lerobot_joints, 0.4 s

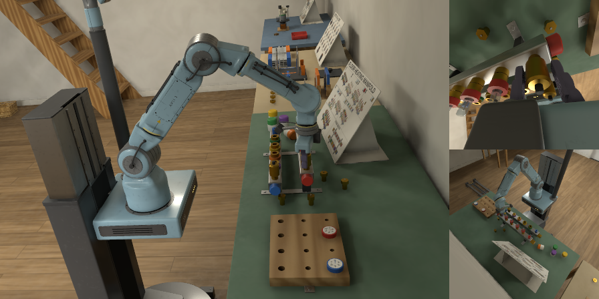R joints 5 34 10 94 -23 62 4, 594 18 956, -2 1 -100, -23 -97 -1, 40. Torso joints 488. Base. Camera 536 -1172 1591, -15 89 -44, 99 11 -11
{"j1.pos": 5.1, "j2.pos": 34.1, "j3.pos": 10.1, "j4.pos": 94.0, "j5.pos": -23.2, "j6.pos": 62.5, "j7.pos": 3.7, "grip.pos": 55, "t1.pos": 488.0, "forward.pos": 0.0, "left.pos": 0.0, "turn_left.pos": 0.0}

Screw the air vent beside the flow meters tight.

{"j1.pos": 14.1, "j2.pos": 33.3, "j3.pos": 22.5, "j4.pos": 97.7, "j5.pos": -31.3, "j6.pos": 61.9, "j7.pos": -41.7, "grip.pos": 55, "t1.pos": 488.0, "forward.pos": 0.0, "left.pos": 0.2, "turn_left.pos": 0.0}
